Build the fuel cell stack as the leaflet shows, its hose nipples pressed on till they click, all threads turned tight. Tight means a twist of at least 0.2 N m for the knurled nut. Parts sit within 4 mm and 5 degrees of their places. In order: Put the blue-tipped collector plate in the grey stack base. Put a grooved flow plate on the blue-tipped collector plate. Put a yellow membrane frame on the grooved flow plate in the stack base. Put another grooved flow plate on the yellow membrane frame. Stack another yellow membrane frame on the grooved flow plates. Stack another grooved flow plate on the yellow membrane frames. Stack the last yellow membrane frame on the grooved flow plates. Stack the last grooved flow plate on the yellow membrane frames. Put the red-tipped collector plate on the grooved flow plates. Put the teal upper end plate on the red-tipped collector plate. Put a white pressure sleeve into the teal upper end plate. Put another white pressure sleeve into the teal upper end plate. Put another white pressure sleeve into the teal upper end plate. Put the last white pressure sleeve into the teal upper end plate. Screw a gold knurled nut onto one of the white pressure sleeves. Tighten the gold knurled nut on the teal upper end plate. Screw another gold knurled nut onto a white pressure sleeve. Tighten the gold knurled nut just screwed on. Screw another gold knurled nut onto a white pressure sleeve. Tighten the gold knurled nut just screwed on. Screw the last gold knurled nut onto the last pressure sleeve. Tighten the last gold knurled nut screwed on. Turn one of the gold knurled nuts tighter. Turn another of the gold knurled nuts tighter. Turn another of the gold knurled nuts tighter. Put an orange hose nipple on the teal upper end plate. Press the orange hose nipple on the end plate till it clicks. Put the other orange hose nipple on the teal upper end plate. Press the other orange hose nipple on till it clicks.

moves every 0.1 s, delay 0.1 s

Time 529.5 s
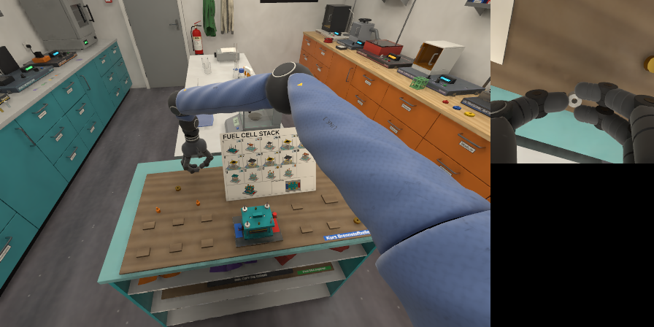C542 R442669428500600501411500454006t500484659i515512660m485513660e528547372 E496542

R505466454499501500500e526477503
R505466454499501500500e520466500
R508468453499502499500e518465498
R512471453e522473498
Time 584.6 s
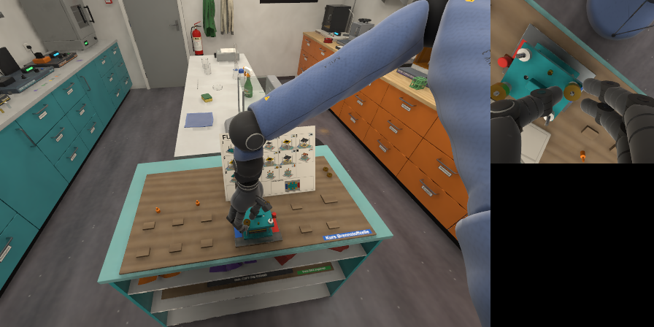C542 R502650346500600500434500425025t500476677i515523678m485523679e592506365 E496542

R498499499500451499500e497494499
R498500499500451500500
R498499499501450500500e498493498
R499499498501450500500
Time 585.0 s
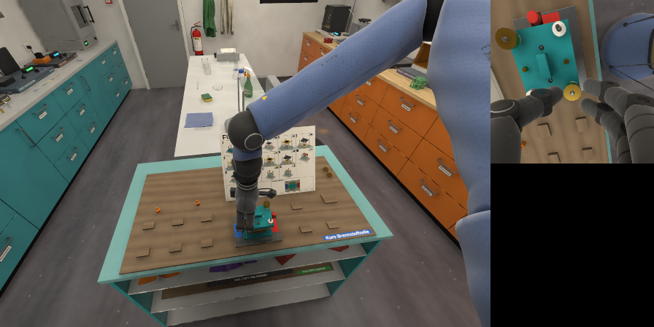C542 R502650346500600500500500400025t500476677i515523678m485523679e590504365 E496542

R498499498500451499500e496494499
R498500499500451499500
R498499499500451499500e497494499
R499499498500451500500e497491497
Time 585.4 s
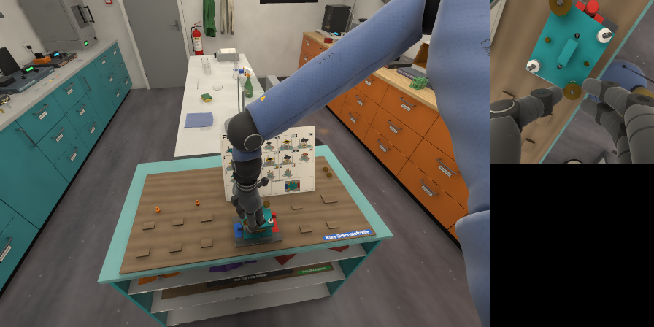C542 R502650346500600500567500425025t500476677i515523678m485523679e587501365 E496542

R499499498500451500500
R499499498500451500500
R499500498500451500500e497494498
R499500499501451499500
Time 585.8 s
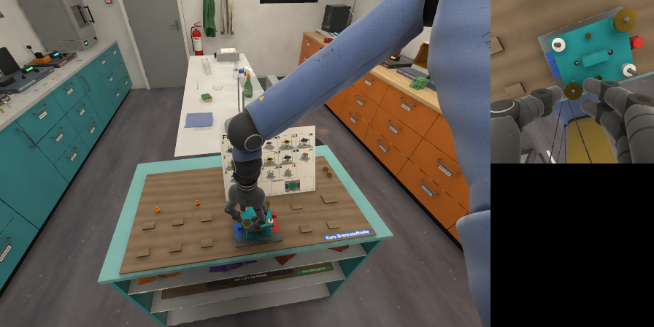C542 R502650346500600499599500488025t500476677i515523678m485523679e586498364 E496542

R499499499501451499500
R499499498500451500500e499495498
R500499498500451500500
R501499499500451499500
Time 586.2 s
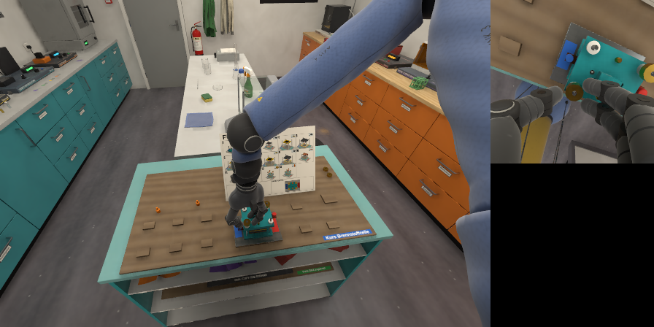C542 R502651346500600500583500556025t500476677i515523678m485523679e583494363 E496542

R500499499500451499500e497495498
R499501499500454500500
R499503499500458500500e496497499
R500504499500470500500
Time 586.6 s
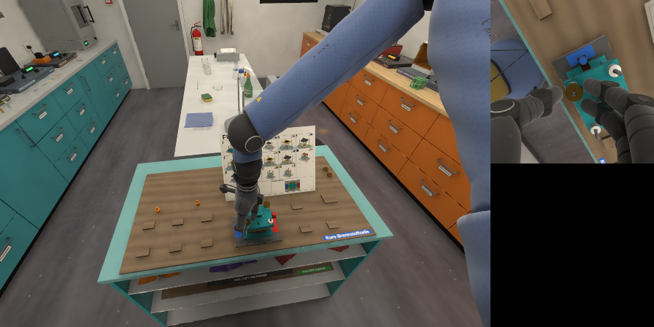C542 R502651346500600500527500596025t500476677i515523678m485523679e581491362 E496542

R499504499500482500500
R500503499500492500500
hold
hold
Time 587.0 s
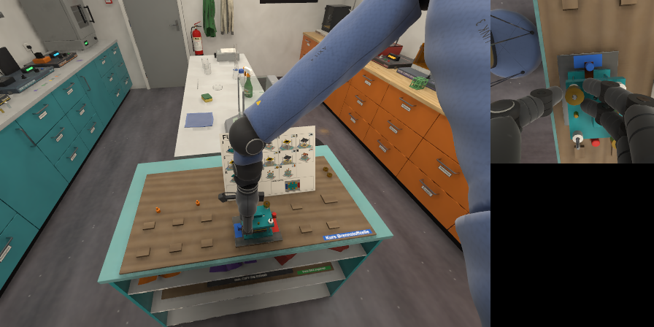C542 R502653346500600500495500600025t500476677i515523678m485523679e579491362 E496542

hold
R499500499500501499500t500506500i500494500m500494500
R499500499500503499500
R499499499500506500500i500494500m500494500
R499498499501511500500t500500499i500499499m500497499
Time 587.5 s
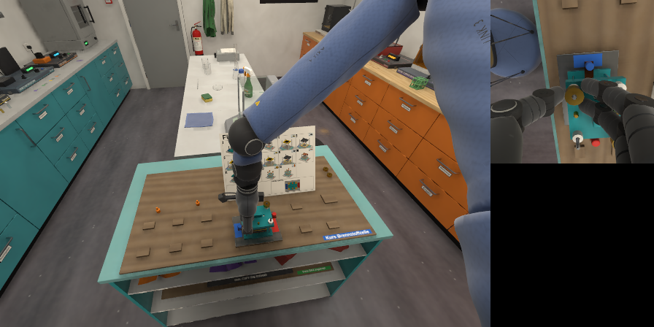C542 R502653346500600500497500600017t500479677i515520679m485519679e578492362 E496542

R499499499500522500500t500508497i500494498m500494498
R498499499500534500500t500515494i500489496m500490496e519523507
R498499499500543501500t500520492i500485494m500486494
R498499499500548501500
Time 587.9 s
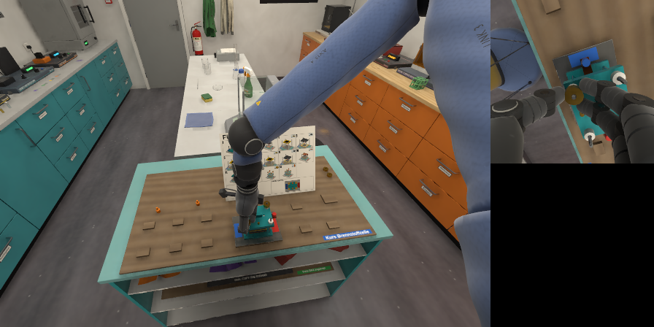C542 R502653346500600500528500596014t500481677i515518678m485517678e582496364 E496542

R498498500500550500500t500519492m500486495
R498498500500550500500m500487495
R498498500500551500500e507509502
R499498500500551500500
